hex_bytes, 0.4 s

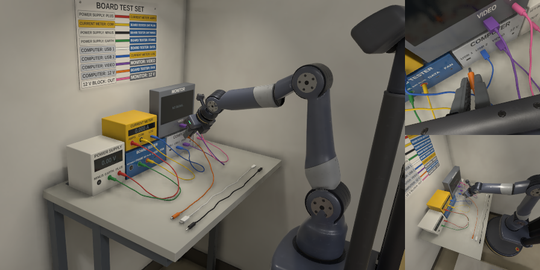R -33 432 1285, -45 74 50, 74 0 67, 9. Base. Camera 569, 2 32 95, 100 -6 0

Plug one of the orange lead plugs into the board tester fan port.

68970DAC99FA8125E1FEE800800800
